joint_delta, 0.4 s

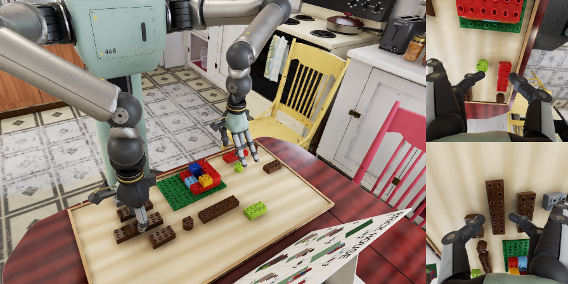R joints 105 23 -125 87 -62 15 -26, 586 -165 816, 0 0 -100, -100 1 0, 43, tips 0 -31 145, 23 99 132, 0 29 147, -23 102 129. L joints 106 40 -114 111 -74 5 161, 491 206 847, 0 1 -100, -100 -3 0, 43, tips 0 31 145, 23 -97 134, 0 -30 146, -23 -101 131. Torso joints 660. Base. Camera 1050 -279 1411, -65 47 -60, 55 83 7

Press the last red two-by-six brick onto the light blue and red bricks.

R501500500499499501499501t500499500i500503497m500500500r500500500 L494572463531521464454500t500500500i500498498m500499500r500498498 T499 B500500500
